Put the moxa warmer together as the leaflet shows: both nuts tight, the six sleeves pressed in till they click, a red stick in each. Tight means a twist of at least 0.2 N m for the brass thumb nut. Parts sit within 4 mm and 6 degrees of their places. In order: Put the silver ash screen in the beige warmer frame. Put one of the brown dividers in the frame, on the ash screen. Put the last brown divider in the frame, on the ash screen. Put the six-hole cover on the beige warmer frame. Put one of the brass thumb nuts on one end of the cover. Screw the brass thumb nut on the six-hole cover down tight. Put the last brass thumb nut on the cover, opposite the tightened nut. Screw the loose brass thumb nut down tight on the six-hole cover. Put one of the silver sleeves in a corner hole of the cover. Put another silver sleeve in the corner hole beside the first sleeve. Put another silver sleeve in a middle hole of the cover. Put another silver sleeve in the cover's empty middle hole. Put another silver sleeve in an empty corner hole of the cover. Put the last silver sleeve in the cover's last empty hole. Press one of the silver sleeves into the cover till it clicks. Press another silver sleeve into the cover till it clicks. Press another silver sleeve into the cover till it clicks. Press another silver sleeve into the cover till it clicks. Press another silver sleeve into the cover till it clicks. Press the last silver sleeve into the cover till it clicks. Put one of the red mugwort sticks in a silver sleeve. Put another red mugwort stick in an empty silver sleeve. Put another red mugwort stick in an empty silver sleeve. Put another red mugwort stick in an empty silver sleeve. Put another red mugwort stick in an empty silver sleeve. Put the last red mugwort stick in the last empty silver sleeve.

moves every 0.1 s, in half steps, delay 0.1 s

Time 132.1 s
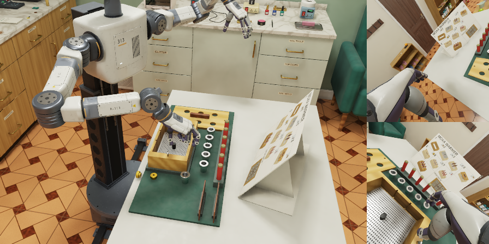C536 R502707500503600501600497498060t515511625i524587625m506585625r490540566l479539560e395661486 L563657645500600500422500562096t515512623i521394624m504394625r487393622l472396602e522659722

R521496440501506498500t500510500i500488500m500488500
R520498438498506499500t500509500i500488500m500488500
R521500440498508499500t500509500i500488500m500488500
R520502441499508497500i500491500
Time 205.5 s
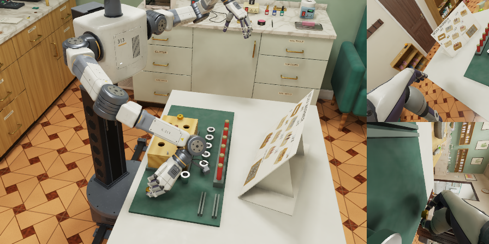C536 R473730465426566515480500402010t515530624i516565625m506545563r490542556l478542551e440662499 L563657645500600500422500562096t515512623i521394624m504394625r487393622l472396602e522659722

hold
R501512498
R501524498
R500520500
hold
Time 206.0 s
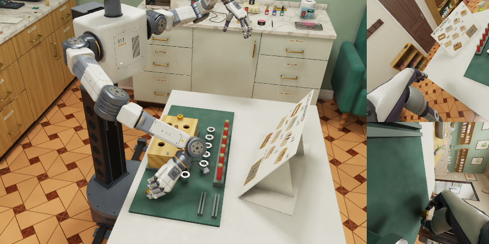C536 R473734465426566515480501402010t515530624i516565625m506545563r490542556l478542551e441664500 L563657645500600500422500562096t515512623i521394624m504394625r487393622l472396602e522659722

hold
Rt502512497i501488497r500501500
R500500500t500504499i500496499r500501500
Rt500499500i500501500r500499500
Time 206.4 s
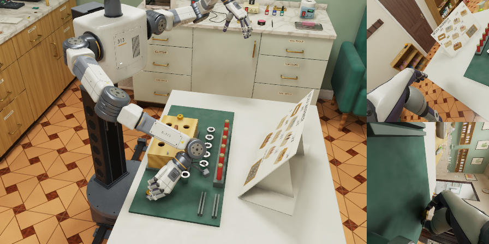C536 R473734465426566515480500402010t515530624i516565625m506545563r490542556l478542551e441664499 L563657645500600500422500562096t515512623i521394624m504394625r487393622l472396602e522659722

Rt500497500i501503500r500499500
Rt500495500i501505500
Rt500490500i500509500m500499505r500499504l500498504
Rt500492500i499506500m500498507l500499503
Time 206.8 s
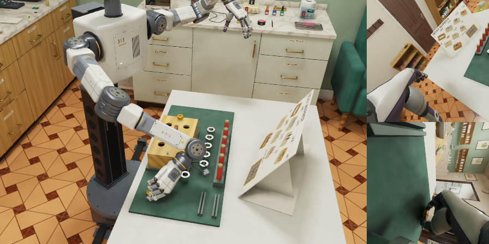C536 R473734465426566515480500402016t515526624i516569625m506545563r490542556l478542551e441664499 L563657645500600500422500562096t515512623i521394624m504394625r487393622l472396602e522659722

Rm500498508r500499507l501498506
Rm500500506l500499502
Rm500501504r500499504l500500502
R500498500r500500502l500500502
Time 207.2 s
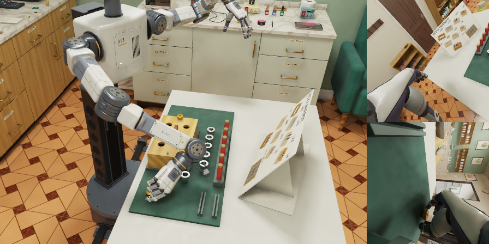C536 R473734465426566515480500402024t515519624i515574625m506543572r490540563l478540556e441664499 L563657645500600500422500562096t515512623i521394624m504394625r487393622l472396602e522659722

R500488500r500500502
R500478500m500500501r500500502
R499476502l500500502
R497482501
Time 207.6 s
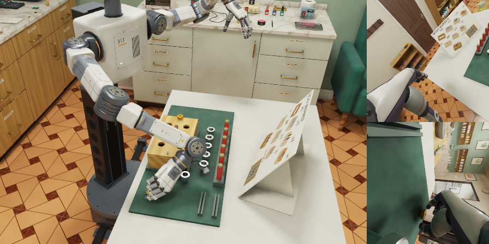C536 R473731465426566515480500402025t515519624i515574625m506544574r490540565l478540558e440662498 L563657645500600500422500562096t515512623i521394624m504394625r487393622l472396602e522659722

R498490499
Rl501499501
hold
hold
Ri500502500m500500501
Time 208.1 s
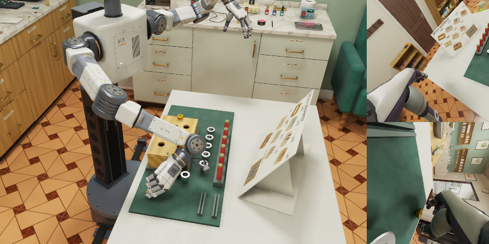C536 R473729465426566515480500402025t515519624i515574625m506543574r490540566l479539560e439661498 L563657645500600500422500562096t515512623i521394624m504394625r487393622l472396602e522659722

Rt500493502i501510502m499501512
Rt500482502i504521502m498513534
Rt500474500i505523500m498542547
Rt500476497i504519497m500555538
Ri505512497m502549518
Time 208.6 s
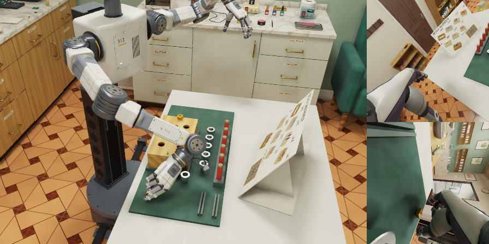C536 R473729465426566515480500402068t515498626i519597627m504566617r490540566l479539560e439661498 L563657645500600500422500562096t515512623i521394624m504394625r487393622l472396602e522659722

Rm502527503
Rm501512499
hold
hold
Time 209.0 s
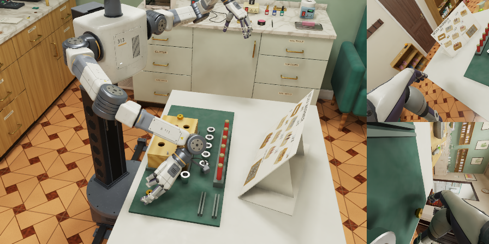C536 R473729465426566515480500402096t515488623i523606624m506605625r490540566l479539560e439661498 L563657645500600500422500562096t515512623i521394624m504394625r487393622l472396602e522659722

hold
R499498502498498492500t500510501i500495501m500493500e489486491
R499496502497496483500t500517501i500488501m500487500
R496496499496492478500i500487501m500487500
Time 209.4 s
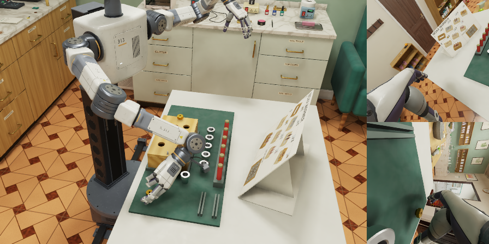C536 R473729465430570513482500402088t515497624i523600625m506600625r490540566l479539560e437658496 L563657645500600500422500562096t515512623i521394624m504394625r487393622l472396602e522659722

R494496501496490473500t500513500i501488500m500488500
R494496501496492471500t500514500i501489500m500488500
R497496501497492469500t500515500i500489500m500488500
R497496501497490469500t500507500i500489500m500488500
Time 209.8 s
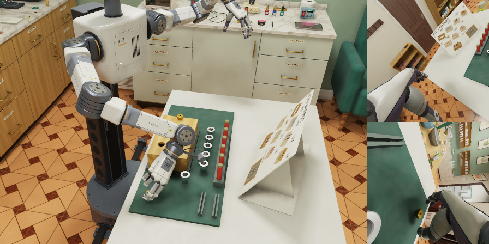C536 R472729465446584506489500401055t515514624i524585626m506584625r490540566l479539560e425655490 L563657645500600500422500563096t515512623i521394624m504394625r487393622l472396602e522659722

R494496501498490470500t500504500i500489500m500490500
R494498501498490470500t500502500i500495500m500495500
R494498501498492470500i500496500m500496500e437488486
R494498501500492468500t499500500m500499500
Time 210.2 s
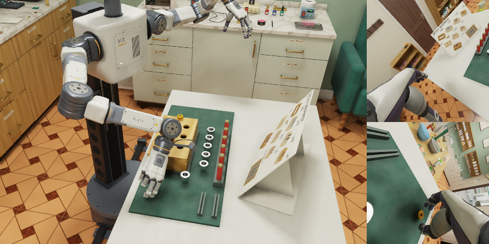C536 R472728465466594501496500400042t515519624i524576626m506575625r490540566l479539560e412653487 L563656645500600500422500562096t515512623i521394624m504394625r487393622l472396602e522659722

R494498501500490468500t500506499i500495499m500496499r500500499l500501499
R494498501500490471500t500502500i500498500m500499500r499500500
R493498500502492472500t501508499i499496499m500496499r500500498l500500498
R496500499501492474500t500498501i500502501m500501501r500500501l500500501
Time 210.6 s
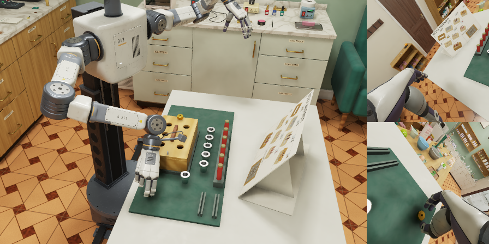C536 R472728466485599500503500400036t515522624i524572625m506573625r490540566l479540559e401652486 L563657645500600500422500563096t515512623i521394624m504394625r487393622l472396602e522659722

R496500499500492478500i500502500
R497504501500496486500r500500501l500500501
R497506501501498491500t500498500
R499506502
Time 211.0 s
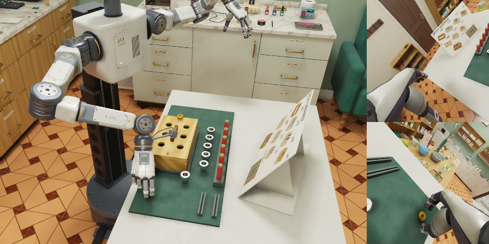C536 R472728466499600500507500400038t515520625i524574625m506573625r490540566l479539560e392653486 L563657645500600500422500562096t515512623i521394624m504394625r487393622l472396602e522659722

hold
hold
hold
R501512498
R502524497
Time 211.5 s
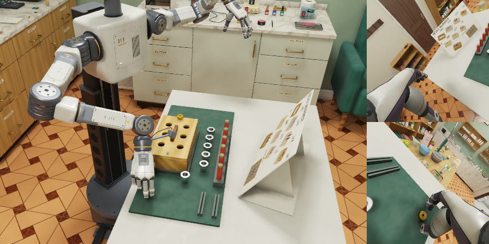C536 R472729466500600500507500400039t515520624i524574625m506573626r490540566l478539560e391654486 L563657645500600500422500562096t515512623i521394624m504394625r487393622l472396602e522659722

R502524497
R501520498501500498500
R500512500
hold
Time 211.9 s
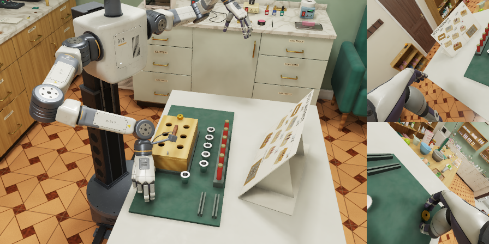C536 R472734465500600500507500400039t515520624i524574625m506573625r490540566l478539560e392656486 L563657645500600500422500562096t515512623i521394624m504394625r487393622l472396602e522659722

hold
Rm500501500
Rt500507500i500494500m500494500
Rt500512500i500488500m500488500
Rt500509500i500491500m500491500
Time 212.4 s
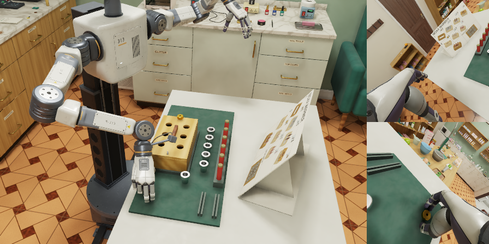C536 R472734465500600500507500400029t515525625i524569625m506569626r490540566l478539560e392656486 L563657645500600500422500562096t515512623i521394624m504394625r487393622l472396602e522659722

Rt501507498i500497499m500496498r500500499
Rt501514496i499495498m500495497r500500497l501500497
Rt502518495i499493498m500492497
R500494500t501513497m500493498r500500497
